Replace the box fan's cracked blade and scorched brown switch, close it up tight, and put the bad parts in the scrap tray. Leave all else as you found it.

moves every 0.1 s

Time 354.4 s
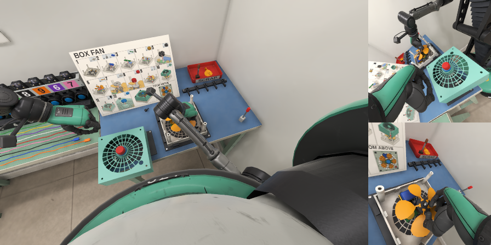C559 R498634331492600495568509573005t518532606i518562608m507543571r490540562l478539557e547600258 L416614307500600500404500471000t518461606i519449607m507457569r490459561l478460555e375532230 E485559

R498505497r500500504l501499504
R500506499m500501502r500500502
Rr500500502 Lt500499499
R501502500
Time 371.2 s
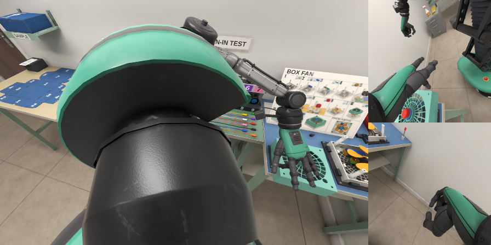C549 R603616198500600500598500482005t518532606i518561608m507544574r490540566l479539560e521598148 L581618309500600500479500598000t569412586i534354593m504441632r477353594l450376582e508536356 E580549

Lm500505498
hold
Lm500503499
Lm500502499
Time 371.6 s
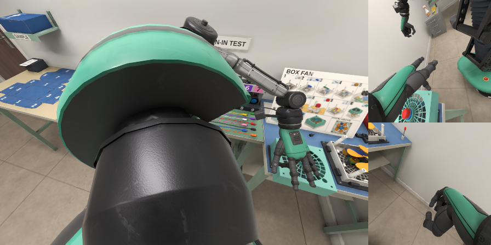C548 R603616199500600501598500482005t518532606i518561608m507544574r490540566l479539560e520598149 L581618309500600500479500598000t569412586i534354593m504445630r477353594l450376582e507536357 E580549

hold
hold
Lm501501499
hold
Lm500501499
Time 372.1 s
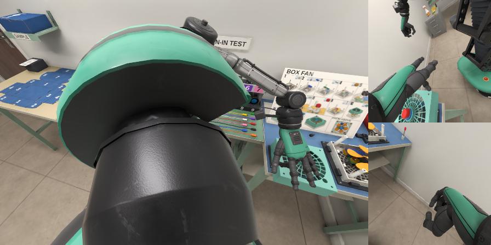C548 R603616199500600501598500482005t518532606i518561608m507544574r490540566l479539560e520598149 L581618309500600500479500598000t569412586i534354593m505447629r477353594l450376582e508536357 E580549

Lm500501499
Lm500502499e498505500
Lm500502499e495511500
Le493514500
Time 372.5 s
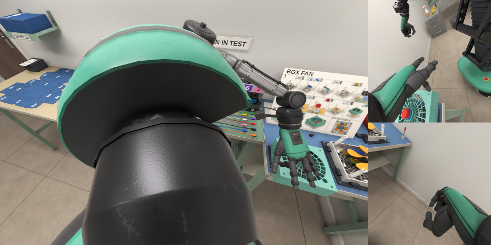C549 R603616199500600501598500482005t518532606i518561608m507544574r490540566l479539560e520598149 L581618309500600500479500598000t569412586i534354593m504449628r477353594l450376582e507538357 E580549

L500500500m500501499e495515499
L500500499e495513499
Le494513499
Lm500501499e496514498
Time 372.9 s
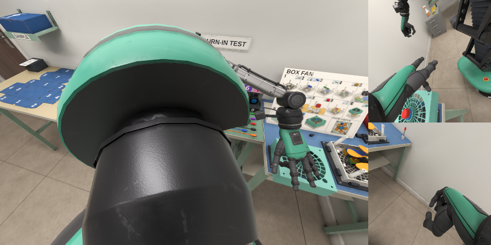C549 R603616198500600501598500482005t518532606i518561608m507544574r490540566l479539560e520598149 L581618309500600500479500598000t569412586i534354593m504450627r477353594l450376582e504544356 E580549

Le495514498
Lm500501499e496515497
Lm500501499e494516497
Le494517496
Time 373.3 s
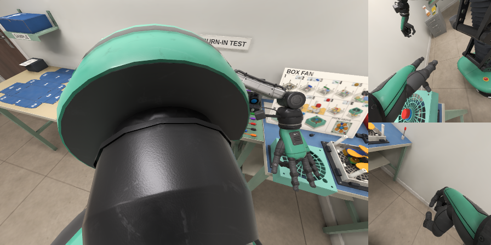C549 R603616198500600501598500482005t518532606i518561608m507544574r490540566l479539560e520598149 L581618309500600500479500598000t569412586i534354593m504451625r477353594l450376582e502550355 E580549

Lm500501499e494518495
L501499500e494520494
Lm500501499e494522492
L500500500499499500500e494524490
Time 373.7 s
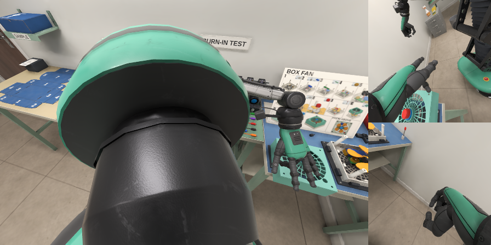C549 R603616198500600501598500482005t518532606i518561608m507544574r490540566l479539560e520598149 L581618309500600500479500598000t569412586i534354593m504452624r477353594l450376582e500559352 E580549

Lm500501499e494526488
L500500501e495530485
Lm500501499e497532481
Le498533478
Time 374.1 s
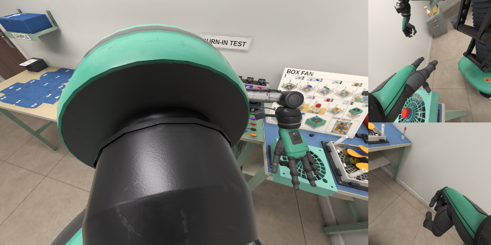C549 R603616198500600501598500482005t518532606i518561608m507544574r490540566l479539560e520598149 L581618309500600499478501598000t569412586i534354593m504453623r477353594l450376582e498571346 E580549

L501499500501500500500m500501499e500533475
Le502533471
L500499500m500501499e504531468
L500500500e506529466
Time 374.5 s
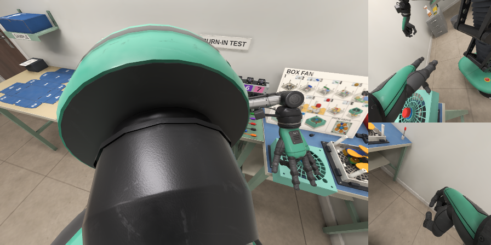C549 R603616199500600501598500482005t518532606i518561608m507544574r490540566l479539560e520598149 L581618309500600499478501598000t569412586i534354593m504454622r477353594l450376582e498585334 E580549

L500500500m500500499e507522471
Lm500500499e504511485
Lm500501499
Lm500501499
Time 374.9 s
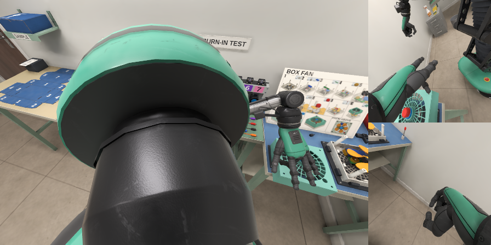C548 R603616199500600501598500482005t518532606i518561608m507544574r490540566l479539560e520598149 L581618309500600499478501598000t569412586i534354593m504455621r477353594l450376582e500591326 E580549

Lm500501499
Lm500501499
L496501503501495500500m500501499
L491503508501488500500m500501499
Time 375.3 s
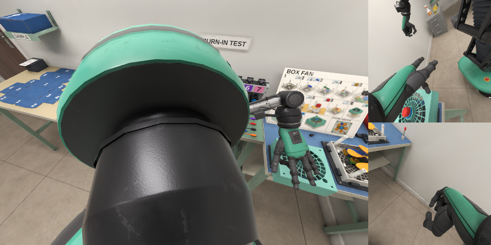C548 R603616199500600501598500482005t518532606i518561608m507544574r490540566l479539560e520598149 L580618310500600500476500597000t569412586i534354593m504456620r477353594l450376582e499591326 E580549

L486505512502481501500
L483507515503476502500m500500499
L481509515503474502500m500500499
L481510514503473501500
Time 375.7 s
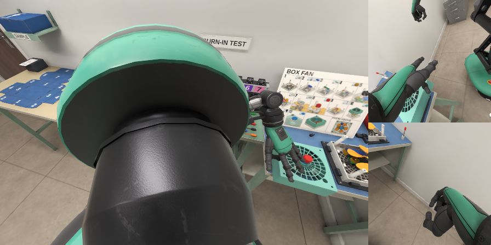C549 R603616198500600501598500482005t518532606i518561608m507544574r490540566l479539560e520598149 L574621315497600503446496584000t569412586i534354593m504457618r477353594l450376582e486593324 E580549

L482513513503474503500m500501498e468505482
L482516512503474505500
L482520511503475507500
L482523509503475508500m500501498
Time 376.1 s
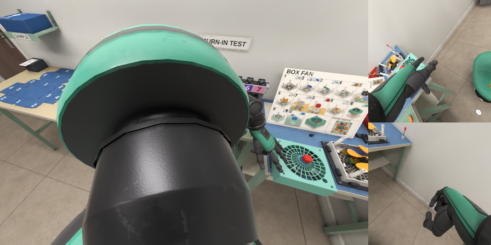C548 R603616199500600501598500482005t518532606i518561608m507544574r490540566l479539560e520598149 L566628321489599505418489557000t569412586i534354593m504458616r477353594l450376582e473594317 E580549

L483525508502475508500
L483526507502475508500m500501498
L483527506502475508500m500501498
L483527506502475508500e491505476
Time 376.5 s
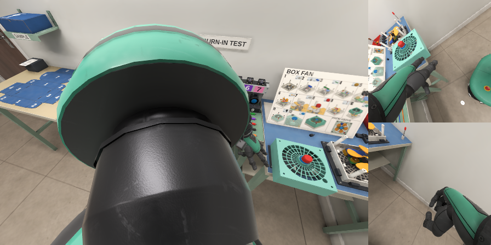C549 R603616198500600501598500482005t518532606i518561608m507544574r490540566l479539560e520598149 L558639324476597501405477522000t569412586i534354593m505459614r477353594l450376582e467595308 E580549

L483527506502475508500m500501498
L484527505503475508500m500501498
L484528503502475508500e494501486
L484529501501475507500m500501498e493499491
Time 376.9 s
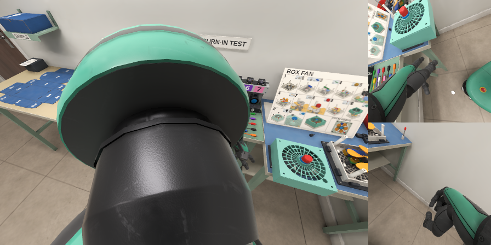C548 R603616199500600501598500482005t518532606i518561608m507544574r490540566l479539560e520598149 L550651326466594492407466485000t569412586i534354593m505460612r477353594l450376582e464597299 E580549

L484532498499475506500e493498494
L484534495497475505500m500501498e492497496
L484535493496475504500m500501498e492496499
L485535491496474504500e494497500
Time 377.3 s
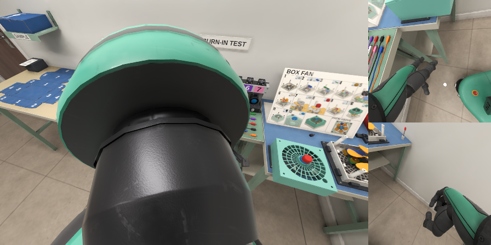C548 R603616199500600501598500482005t518532606i518561608m507544574r490540566l479539560e520598149 L543665323465591476422458454000t569412586i534354593m505461609r477353594l450376582e461596298 E580549

L484536489496474504500m500501498e495498499
L484536489496474504500e498500495
L485536489496474503500m500500498e500501493
L485536489496474503500e501501496
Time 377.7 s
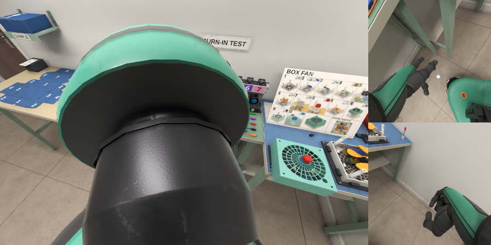C549 R603616199500600501598500482005t518532606i518561608m507544574r490540566l479539560e520598149 L536681318473587458448450431000t569412586i534354593m505462607r477353594l450376582e460596296 E580549

L485535489496474504500m500500498e502501500
L485534489496474504500e503502501
L486530490497478503500e503501502
L489524492498483502500e503501503
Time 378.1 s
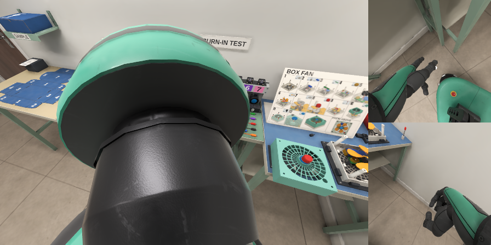C549 R603616198500600501598500482005t518532606i518561608m507544574r490540566l479539560e520598149 L530695313487583445478444420000t569412586i534354593m505462605r477353594l450376582e462596296 E580549

L494514496499490502500e502500503
L497505498499496501500
hold
hold
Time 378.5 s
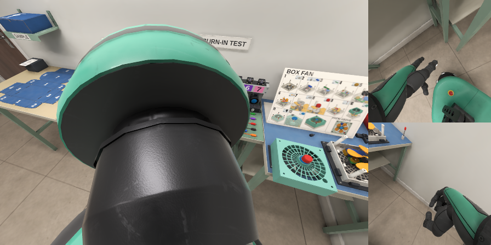C549 R603616198500600501598500482005t518532606i518561608m507544574r490540566l479539560e520598149 L529699312491582443487442419000t569412586i534354593m505462605r477353594l450376582e462596297 E580549

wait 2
R500500500 L500500500
R500502500 L500502500
R500506500e498507503 L500506500e501506497
R500510500e497513505 L500509500e500511495
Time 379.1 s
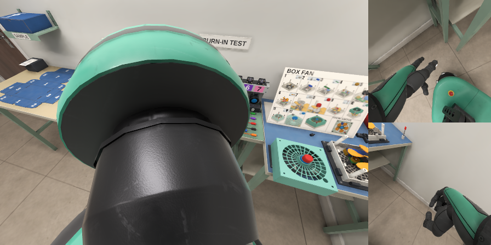C549 R603616199500600501598500482005t518532606i518561608m507544574r490540566l479539560e520598149 L528700312491582443486442419000t569412586i534354593m505462605r477353594l450376582e463596297 E580549

R500513500e498518505 L500513500e499515496
R500514500e499520505 L500515500e500517497
R500519500e499522504 L500518500e500520496
R500522500e498524504 L500521500e501522496
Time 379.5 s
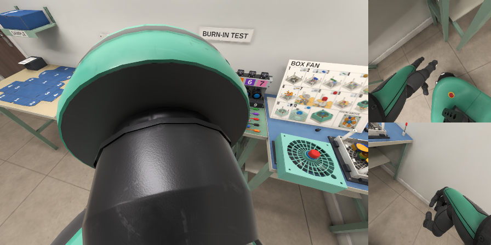C549 R601616198500600501598500482005t518532606i518561608m507544574r490540566l479539560e517598151 L527699311491582443486442419000t569412586i534354593m505462605r477353594l450376582e461595295 E580549

R500524500e497524504 L500524500e503523497
R500526500e497523504 L500526500e504522497
R500524500e498522503 L499524500e503521497
R500521500e499522503 L499521500e501520498
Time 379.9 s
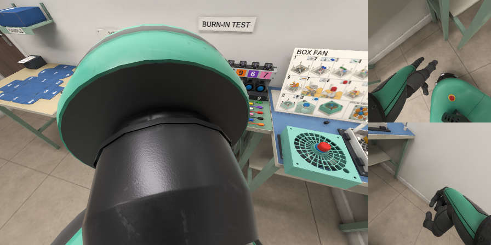C549 R599617198500600500598500482005t518532606i518561608m507544574r490540566l479539560e513599152 L524700311491582443486442419000t569412586i534354593m505462605r477353594l450376582e460595293 E580549

R500520500e500522503 L500519500e501520498
R500520500500500501500e500522502 L500520500e501520498
R500521500e500522502 L500521500e502520499
R500520500e500522502 L499520500500500501500e501519499
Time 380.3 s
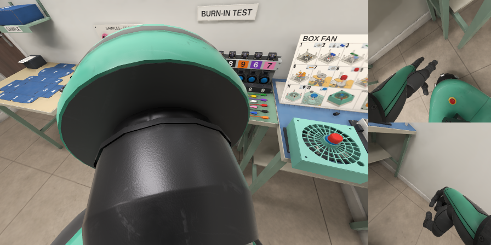C549 R595617197499600501598501482005t518532606i518561608m507544574r490540566l479539560e509599152 L520700310490582443486442419000t569412586i534354593m505462605r477353594l450376582e457595292 E580549

R499521500e499522502 L499520500e501520498
R500520501e500522502 L500520500e501520498
R500522501e499522502 L500521500e501520498
R500521500e499522502 L500520500e501519498
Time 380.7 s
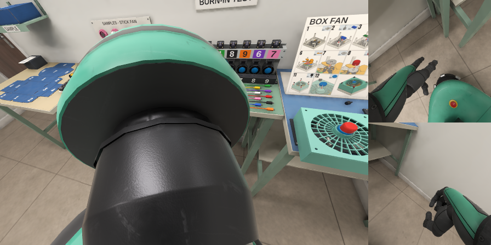C549 R591617197499600501598501482005t518532606i518561608m507544574r490540566l479539560e505599152 L516699309490582443487442419000t569412586i534354593m505462605r477353594l450376582e454593290 E580549

R500520500e499522502 L500520500e501519498
R500519500e500522502 L500519500e501519499
R500522500e499522501 L500521500e501520499
R500523500e500523501 L499521500e501520498
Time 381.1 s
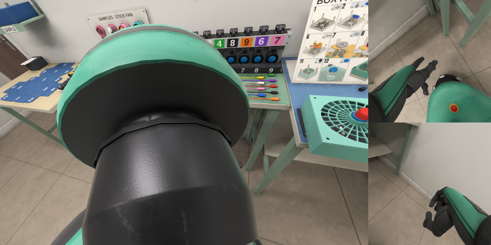C549 R587616196499600501598501482005t518532606i518561608m507544574r490540566l479539560e501598152 L512698308490582443487442419000t569412586i534354593m505462605r477353594l450376582e450592289 E580549

R499528500499500502500e500523501 L499522500e502521498
R499531500499500503500e500522501 L499522500e502520498
R499532500500500503500e500522500 L500520500e502519499
R498532499500500503500e500522500 L500519500e501519499
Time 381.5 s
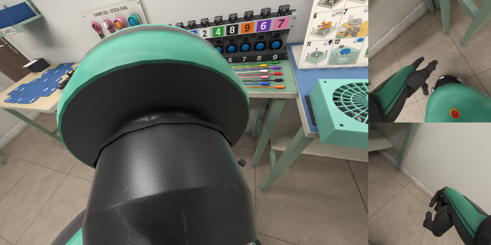C549 R582618195495600500598505482005t518532606i518561608m507544574r490540566l479539560e496597151 L506697308490582443487442419000t569412586i534354593m505462605r477353594l450376582e445590287 E580549

R498535499499500504500e500523500 L500521500e502520498
R498534500499500504500e501523501 L500521500e502520498
R498535500499500504500e500523500 L500521500e502520498
R497534499499500504500e500523500 L499520500e501519499
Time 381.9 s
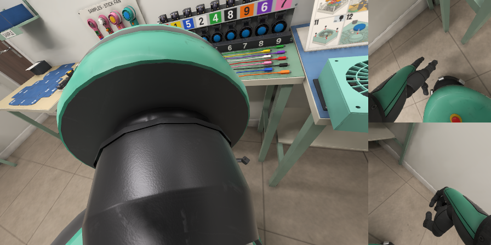C549 R575622194489599498598510483005t518532606i518561608m507544574r490540566l479539560e491596150 L500695306490582443487442419000t569412586i534354593m505462605r477353594l450376582e440587285 E580549

R497535499499500504500e500523500 L500520500e501519499
R497536500499500504500e500523500 L500520500e502520498
R496537500499500504500e500523500 L500520500e502520498
R496538499499500505500e500523500 L500521500e502520498
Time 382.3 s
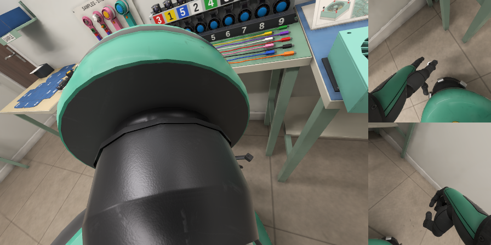C548 R567626193483598497597516483005t518532606i518561608m507544574r490540566l479539560e485594149 L494691305490582443488442419000t569412586i534354593m505462605r477353594l450376582e435584283 E580549

R495536499500500505500e500523500 L500520500e502519498
R495538499500500505500e499523500 L501520500e502520498
R495538499499500505500e500523500 L500520500e502520498
R495536499499500505500e500523500 L500520501e502519498
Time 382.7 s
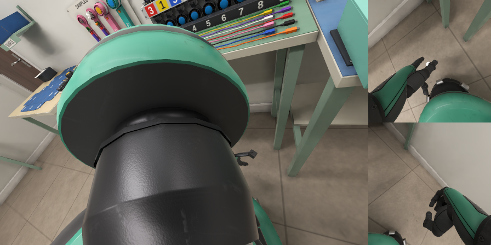C547 R559630191476597496596523483005t518532606i518561608m507544574r490540566l479539560e479591148 L488688304491582443488442419000t569412586i534354593m505462605r477353594l450376582e429580280 E580549

R494535499499500504500e500522500 L500519501e502519498
R493536499499500504500e499523499 L501519500e502519497
R494534499499500505500e500524500 L501517500501499500500e501518497
R495528498499500504500e501522500 L501514500e500516497
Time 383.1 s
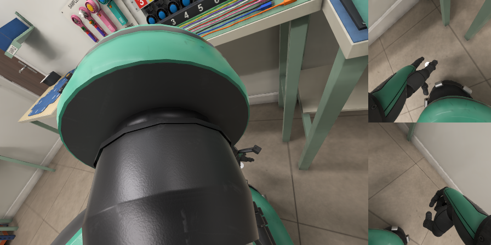C545 R550631190469595494594530483005t518532606i518561608m507544574r490540566l479539560e473588146 L481682303491582443489443419000t569412586i534354593m505462605r477353594l450376582e423575277 E580549

R496521499499500503500e501516500 L501511500500500499500e501512497
R496515499e500509500 L501508500e502508497
R498508500500500501500e500504500 L501504501e502505497
hold
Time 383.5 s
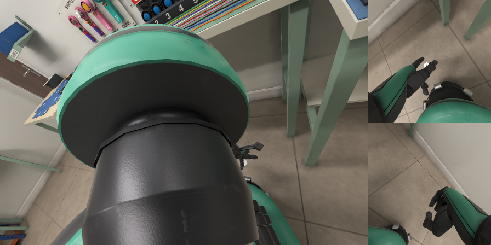C545 R546630189467594493593532484005t518532606i518561608m507544574r490540566l479539560e471587145 L479679302492582443489443419000t569412586i534354593m505462605r477353594l450376582e420573275 E580549

L500501500
hold
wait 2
B500507500
B500518500
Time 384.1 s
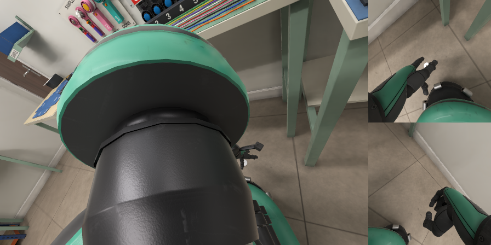C545 R546631189467594494593532484005t518532606i518561608m507544574r490540566l479539560e471588146 L479679303492582443489443419000t569412586i534354593m505462605r477353594l450376582e421573276 E580549

B500524500
B500519500
hold
hold
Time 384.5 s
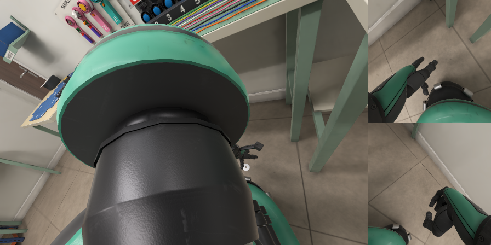C545 R546631189467594493593532484005t518532606i518561608m507544574r490540566l479539560e471587145 L479680301493582443489442419000t569412586i534354593m505462605r477353594l450376582e421573274 E580549

L500499499
hold
hold
hold
